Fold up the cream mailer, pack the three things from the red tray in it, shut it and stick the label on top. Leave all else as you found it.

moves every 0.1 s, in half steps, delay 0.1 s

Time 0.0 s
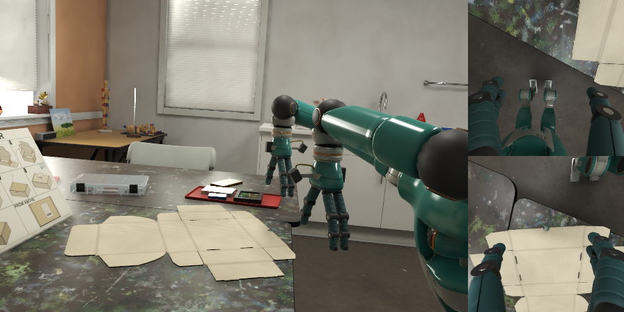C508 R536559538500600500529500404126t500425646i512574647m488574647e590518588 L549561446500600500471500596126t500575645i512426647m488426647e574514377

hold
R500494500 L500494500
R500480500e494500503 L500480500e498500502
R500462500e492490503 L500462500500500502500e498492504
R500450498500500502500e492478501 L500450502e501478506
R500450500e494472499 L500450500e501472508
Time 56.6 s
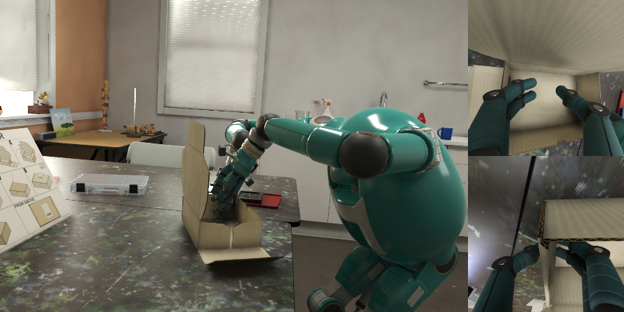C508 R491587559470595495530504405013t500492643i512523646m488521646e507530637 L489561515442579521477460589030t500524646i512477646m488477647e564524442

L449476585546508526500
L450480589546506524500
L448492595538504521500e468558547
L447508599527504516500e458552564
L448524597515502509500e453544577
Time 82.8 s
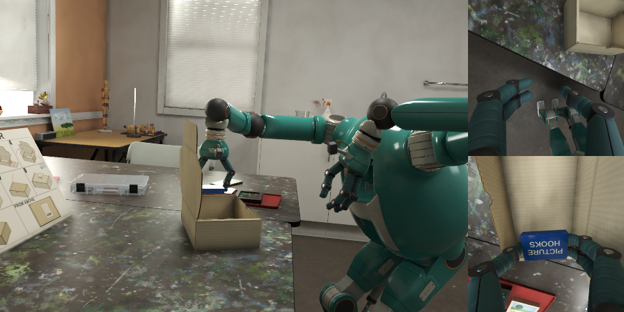C508 R487566545500600500404500472064t500457645i512539646m488539647e517522611 L561553480461591515478476595043t500531646i512470646m488471646e649499435

R506554503
R504572504
R502574502
R502576500
R502570500
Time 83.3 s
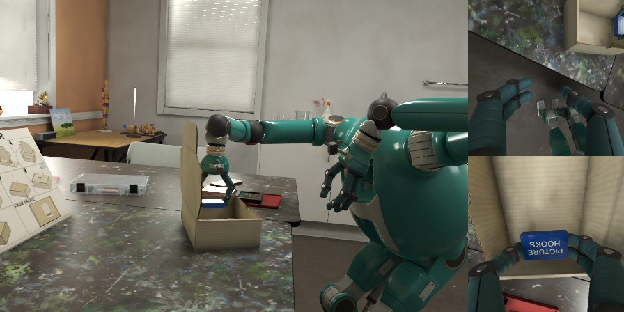C508 R488581545500600500404500472064t500457645i512539646m488539647e517531613 L561553480461591515478476595043t500531646i512470646m488471646e649499435

R500550500
R500530500e500508502
R500512500
R500504500
hold
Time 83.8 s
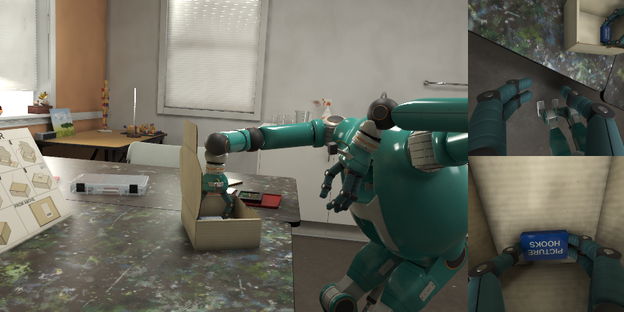C508 R488591545500600500404500472064t500457645i512539646m488539647e517535613 L561553480461591515478476595043t500531646i512470646m488471646e649499435

hold
R500498500t500510499i500492499m500492499
Rt500503500i500497500m500497500
R500496500t500499500i500501500m500501500
R500496500t500498500i500502500m500502500
R500496500t500497500i500503500m500503500
R500490500t500496500i500504500m500504500
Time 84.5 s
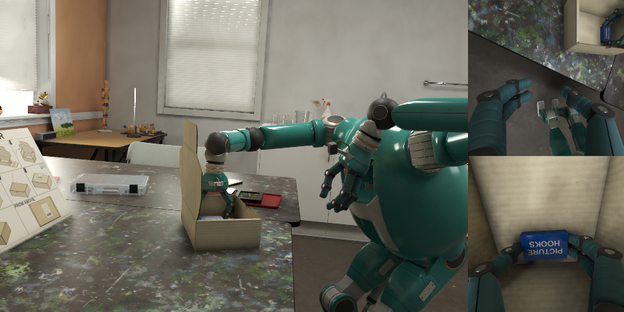C508 R488590545500600500404500472069t500454645i512541647m488541647e517534613 L561553480461591515478476595043t500531646i512470646m488471646e649499435

R500448500t500496500i500506500m500506500
R500404500t500499500
R500384500m500503500
R500394500
R498434500
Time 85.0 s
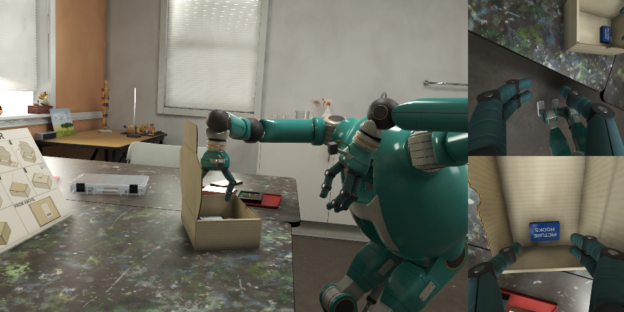C508 R488568545500600500404500472077t500452645i512546647m488546647e517524612 L561553480461591515478476595043t500531646i512470646m488471646e649499435

R500478500
hold
hold
hold
R489500555500494500500t500496500i500504500m500504500e495496553
R480502610500488500500t500489500i500511500m500511500e495500607
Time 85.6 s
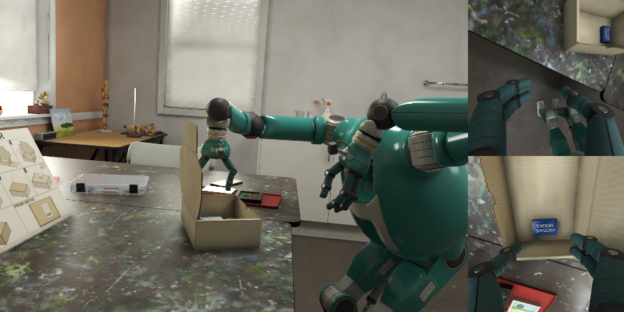C508 R487565549500600500405500470078t500451645i512547647m488547647e516522616 L561553480461591515478475594043t500531646i512470646m488471646e649499435

R478502636500482500500t500490500e501502624
R484504636500476498500e511502622
R494506633502466498500
R502508632502458498500
R508512632502454498500
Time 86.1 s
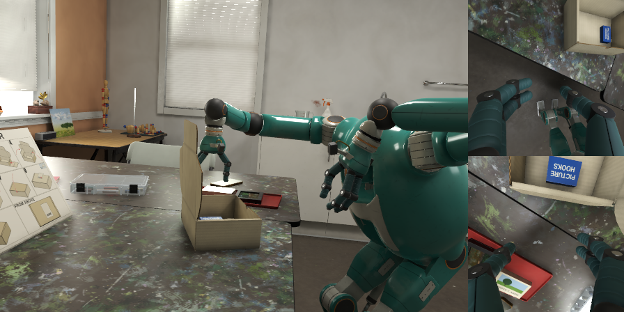C508 R484566585500600500416500446098t500442646i512557647m488557647e520522649 L561553480461591515478475594043t500531646i512470646m488471646e649499435

R512516631502450498500
R513514627500446498500
R513514627500446500500
R513514627502446500500
R513514627502446498500e573460578
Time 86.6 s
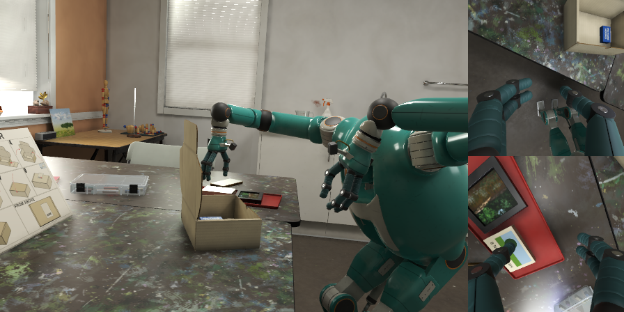C508 R488570620499600500451500413098t500442645i512557647m488557647e537518676 L561553480461591515478475594043t500531646i512470646m488471646e649499435

R513514623500448498500e572452564
R512512611500454500500
R508508568502472500500
hold
hold
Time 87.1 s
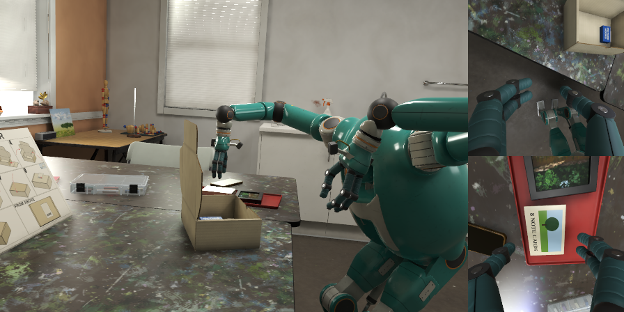C508 R490572642500600500480500402098t500442645i512557647m488557647e550509687 L561553480461591515478475594043t500531646i512470646m488471646e649499435

hold
R500538500
R498574498
R500580498
R500562496
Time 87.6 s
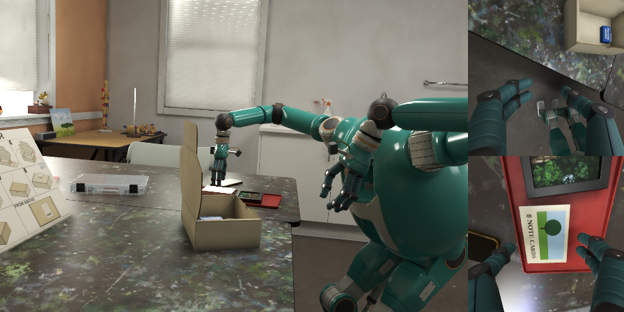C508 R490584641500600500480500402098t500442645i512557647m488557647e548513687 L561553480461591515478476595043t500531646i512470646m488471646e649499435

R499534488
R496514482
R497510484
R497514492
R500512498
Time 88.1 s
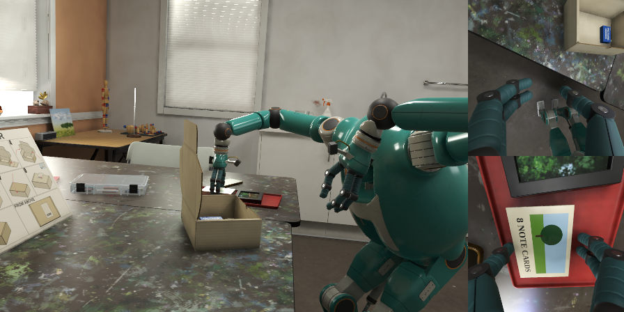C508 R489590638500600500480500402099t500441645i512557647m488557647e546517685 L561553480461591515478476595043t500531646i512470646m488471646e649499435

hold
hold
Rt500507500i500496500m500496500
Ri500495500m500495500
Rt500502500i500495500
Rt500498500i500494500m500495500
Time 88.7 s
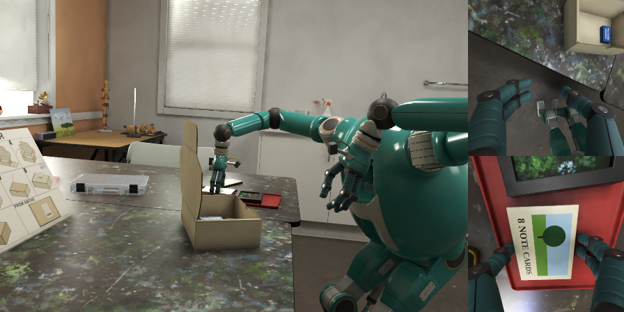C508 R489591638500600500480500402091t500446645i512555646m488554647e546517685 L561553480461591515478476595043t500531646i512470646m488471646e649499435

Rt500497500i500494500m500495500
Ri500494500m500495500
Ri500494500m500495500
Ri500494500m500494500
Ri500494500
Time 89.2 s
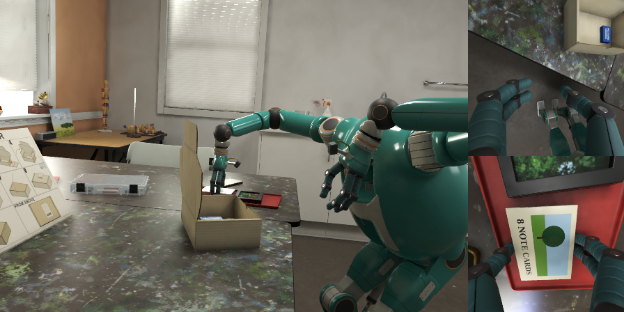C508 R490590638500600500480500402089t500443645i512548646m488549646e546517685 L561553480461591515478476595043t500531646i512470646m488471646e649499435

Ri500499500m500494500
Rt500506500i500498500m500498500
Rt500512501i500494501m500495501
Rt500516500i500490500m500492500
Rt500516500i500488500m500489500
R498496500i500487500m500487500
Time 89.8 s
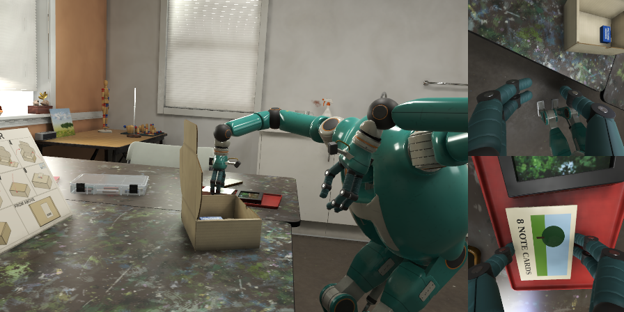C508 R490590638500600500480500402084t500446645i512548646m488548646e546517685 L561553480461591515478476595043t500531646i512470646m488471646e649499435

R498468500i500486500
R498436496500502500500
R498424482500508500500
R496430458500518500500
R491450422500532500500
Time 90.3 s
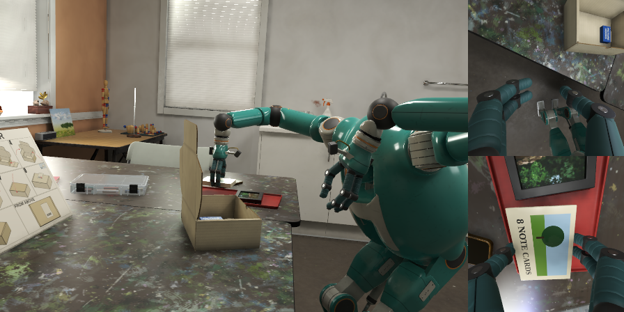C508 R489576634500600500474500404084t500445645i512547647m488546647e545515684 L561553480461591514478476595043t500531646i512470646m488471646e649499435

R486468393500546500500e437524441
R487478377500552500500
R487478375500554500500
R489480376500554500500
R487480377498554502500
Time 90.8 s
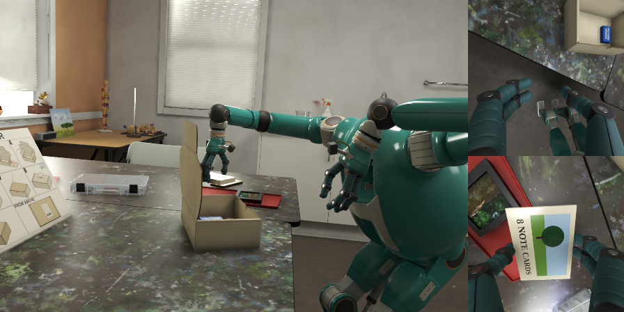C508 R486569603501600500433501425084t500445645i512547647m488546647e527522664 L561553480461591514478476595043t500531646i512470646m488471646e649499435

R489480373498552502500
R493482372498550502500e458500389
R501486373500542502500e468494390
R507488375500534502500
R515492378498524500500
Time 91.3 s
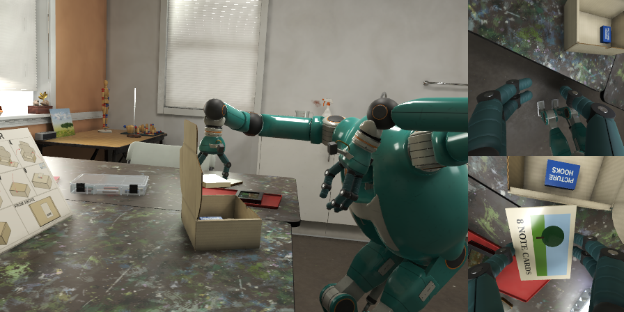C508 R484565569500600501409500459084t500445645i512547647m488546647e517522634 L561553480461591514478476595043t500531646i512470646m488471646e649499435

R521496380498516500500
R526500381498510502500
R528500383500508502500
R528500383498506502500e516488392
R526500385498506502500e527486395
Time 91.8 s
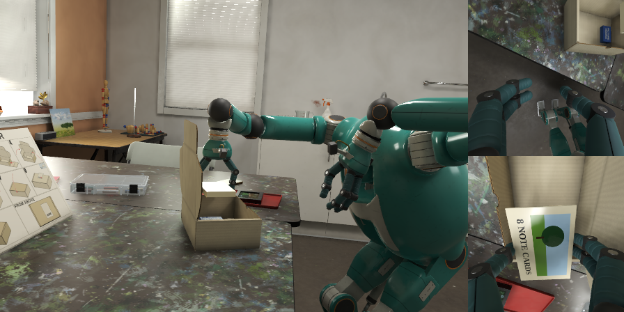C508 R491565537500600500405500469084t500445645i512547647m488546647e518521605 L561553480461591514478476595043t500531646i512470646m488471646e649499435

R525500399498506502500e529486403
R521500418
R512500453500502500500
hold
hold
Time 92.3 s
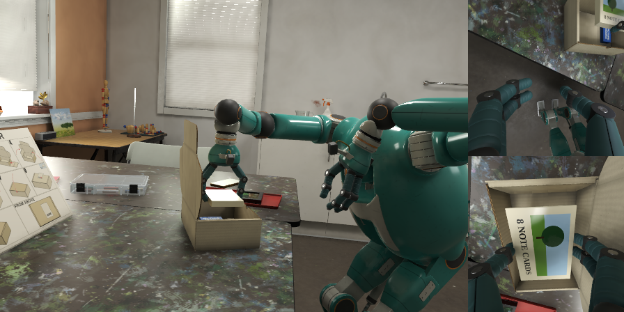C508 R495566520500600501404501472084t500445645i512547647m488546647e524519587 L561553480461591515478476595043t500531646i512470646m488471646e649499435

hold
R500536500
R500576500
R500600502
R502598500
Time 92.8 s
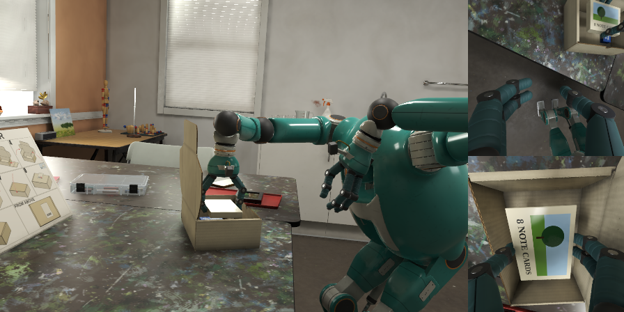C508 R495579520500600500404500472084t500445645i512547647m488546647e524527588 L561553480461591515478476595043t500531646i512470646m488471646e649499435

R502576500
R500548500
R500522500
R500508500
hold
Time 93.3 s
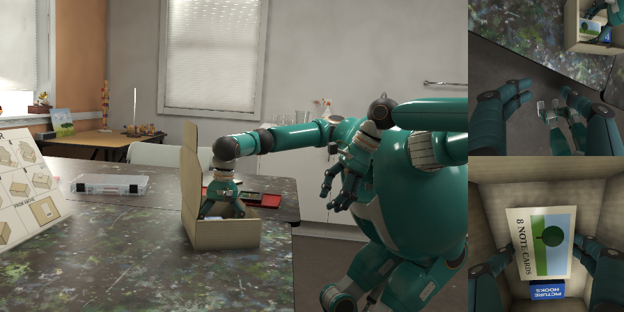C508 R495591520500600500404500472084t500445645i512546647m488546647e524533588 L561553480461591515478476595043t500531646i512470646m488471646e649499435

hold
Rt500512501i500491500m500492500
R500498500t500504500i500497500m500497500
R500496500t500499500i500501500m500501500
Rt500498500i500502500m500502500
R500496500t500497500i500503500m500503500
R500488500t500496500i500504500m500504500
R500448500t500496500i500507500m500507500e496470502
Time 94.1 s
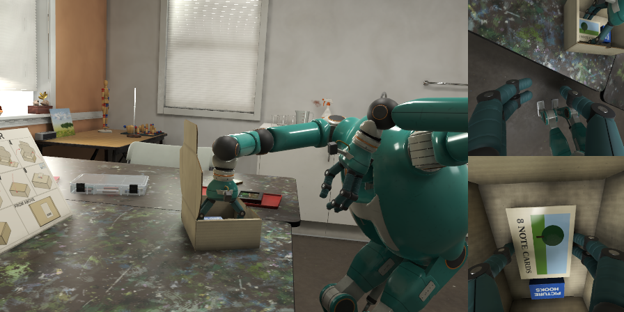C508 R495590520500600500404500472090t500442645i512549647m488549647e524533588 L561553480461591515478476595043t500531646i512470646m488471646e649499435

R500406500t500500501e494442503
R500384500t500502500
R502392502t500503500
R500434502
R500478500
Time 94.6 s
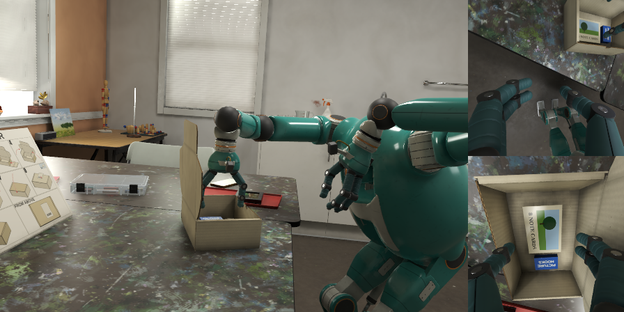C508 R496566520500600500404500472096t500442645i512556647m488555647e524519588 L561553480461591515478476595043t500531646i512470646m488471646e649499435

hold
hold
R485500558500502500500t500496500i500505500m500505500
R472500615t500492501i500512500m500513500
R464502642500504500500t500492501
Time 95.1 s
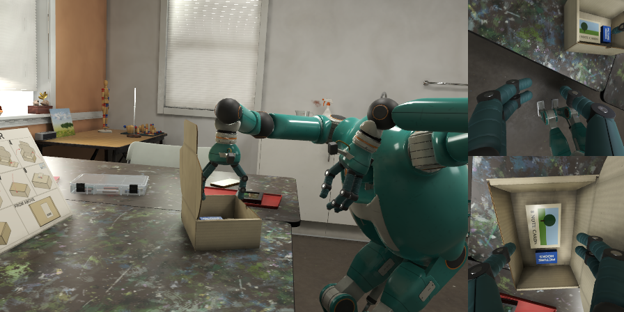C508 R494565528500600500404500473100t500441645i512558647m488558647e519521600 L561553480461591515478475594043t500531646i512470646m488471646e649499435

R468502639500504498500t500492500e476508633
R472502637
R476502639500504498500i500501500
R492506639502508498500
R514506637502512498500
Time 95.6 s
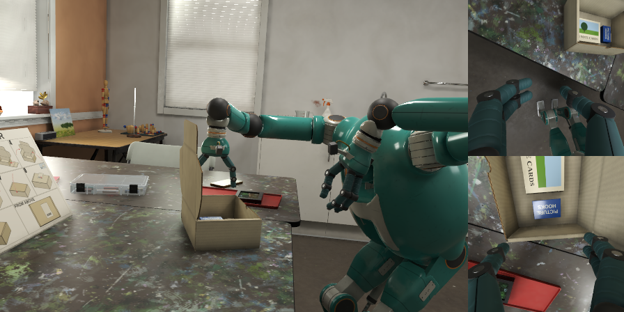C508 R486565565500600499403500476120t500431646i512568647m488568647e517523635 L561553480461591515478475594043t500531646i512470646m488471646e649498435

R542510631500516498500e534496634
R561514623500520498500e548488634
R575516618500520498500
R581514615500522498500
R583516615500522498500
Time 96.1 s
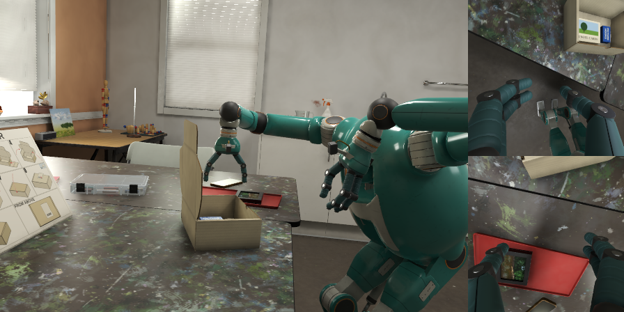C508 R500568599499600500400499492120t500431646i512568647m488568647e532520671 L561553480461591515478475594043t500531646i512470646m488471646e649499435

R580516613500522498500
R578514609500522498500
R571512600500520498500
R544508560500512498500
R514502521
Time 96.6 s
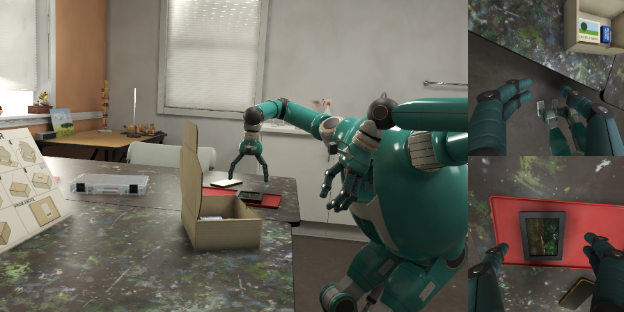C508 R521572627499600500401499511120t500431646i512568647m488568647e559501691 L561553480461591515478475594043t500531646i512470646m488471646e649499435

hold
hold
hold
hold
R498534500t500501500m500499500
